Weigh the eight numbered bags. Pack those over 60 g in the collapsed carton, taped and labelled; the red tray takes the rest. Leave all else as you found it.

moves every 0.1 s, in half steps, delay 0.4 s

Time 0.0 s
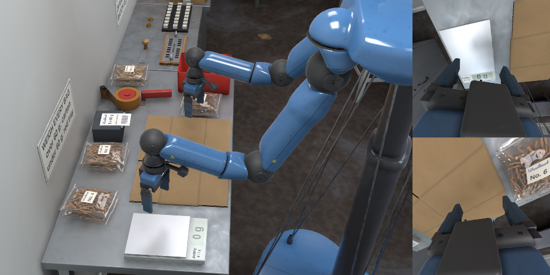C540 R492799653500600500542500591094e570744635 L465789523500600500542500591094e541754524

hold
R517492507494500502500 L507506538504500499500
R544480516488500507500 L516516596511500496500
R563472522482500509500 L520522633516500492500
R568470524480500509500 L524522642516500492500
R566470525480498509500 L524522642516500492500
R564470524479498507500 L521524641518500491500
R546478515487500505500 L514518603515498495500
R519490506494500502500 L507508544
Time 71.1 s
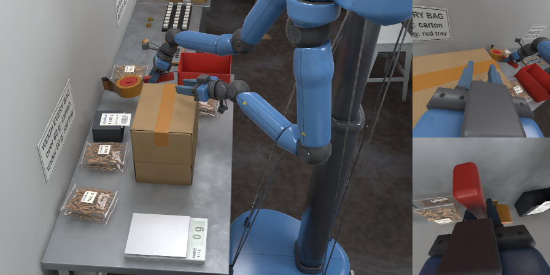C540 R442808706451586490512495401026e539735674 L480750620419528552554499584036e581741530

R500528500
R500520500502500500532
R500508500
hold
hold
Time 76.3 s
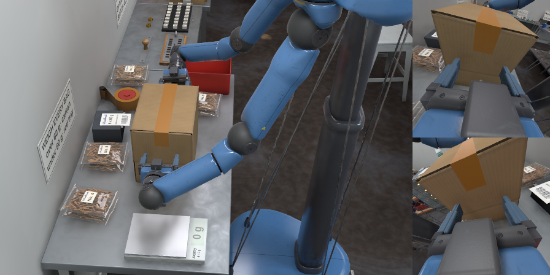C540 R471788654493524403401508509094e535733676 L466786568506522597600499494094e528735533

hold
R498500484500502500500 L498500516
R499500470 L495500532500502500500
R499500472 L499498530
R499500480 L501498518
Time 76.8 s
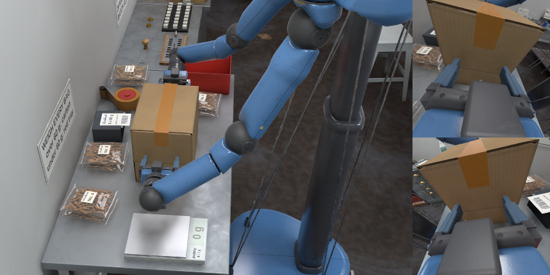C540 R472788654494523403400500506094e533732677 L466788568506522597600499494094e527734533

R500498486 L502500514
R500500488 L502500514
R500500490
hold
hold
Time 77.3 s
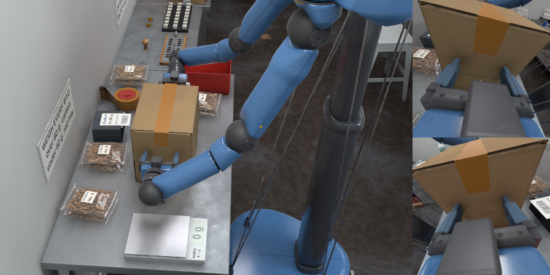C540 R471788648494523403400500506094e536734674 L466788574507522597600499493094e528735536

R506464486495500474500 L506464504501500474500
R513432480490502446500 L512432500504498446500
R519442477480506433500 L518440497512492432500
R521466475470512431500 L520466497520484427500
R517484476462520431500 L520484497528478427500
R515494476462526433500 L518494495530474429500
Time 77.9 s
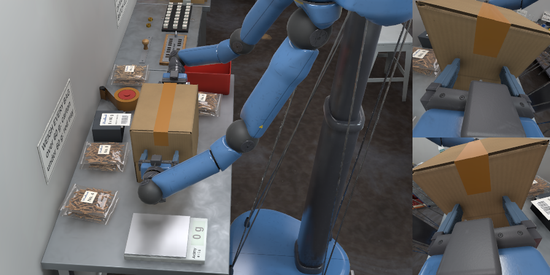C540 R471785647495522403401507507094e538735672 L466785574509521597599492493094e529735536

R517502478468526431500 L518502491522476427500
R519508479476522425500 L520508491512478422500
R519512477486516422500 L520512491502482422500
R521514477490512420500 L522516491498488420500
R519518477492508420500 L520518493496490420500
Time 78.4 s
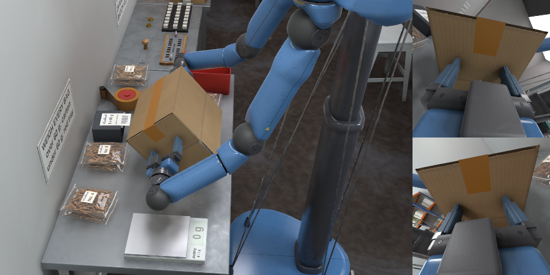C540 R476776643490497401425566506094e544738670 L470776571502496600574433496094e534737535

R519520477494506420500 L520520493496492418500
R519522475496506418500 L520522491494494418500
R519522475496504418500 L522522491494496418500
R521522473496502420500 L524522491494498420500
R521524475496502420500 L522522491494498420500
